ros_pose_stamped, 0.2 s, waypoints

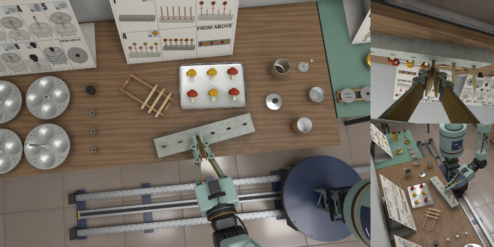R 738 -366 909, 15 -89 -43, 99 16 0, 9. Base. Camera 789 -314 1807, -1 -13 -99, -99 10 0
pose: {position: {x: 0.7379, y: -0.3656, z: 0.9091}, orientation: {x: 0.548, y: 0.643, z: -0.345, w: 0.410}}
gripper: {position: 0.0090}
base: {forward: 0.0000, left: 0.0000, turn_left: 0.000}

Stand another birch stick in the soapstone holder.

pose: {position: {x: 0.7379, y: -0.3656, z: 0.8981}, orientation: {x: 0.547, y: 0.644, z: -0.344, w: 0.410}}
gripper: {position: 0.0064}
base: {forward: 0.0002, left: 0.0000, turn_left: 0.000}
